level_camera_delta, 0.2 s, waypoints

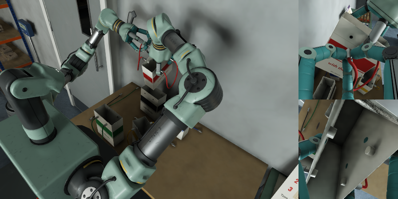R 78 461 727, 11 88 45, 76 22 -62, 67, tips 0 -49 147, 34 19 146, -30 21 145. L 20 407 796, 83 28 -49, -27 -55 -79, 6, tips 0 13 132, 10 -6 132, -7 -6 132. Base. Camera 1801, 4 68 73, 100 -6 0

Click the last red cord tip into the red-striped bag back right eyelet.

R500500500500500500485t500512498i497491498m502494499 L504494498503501497501t500482487i478513479m521513478 B500500500
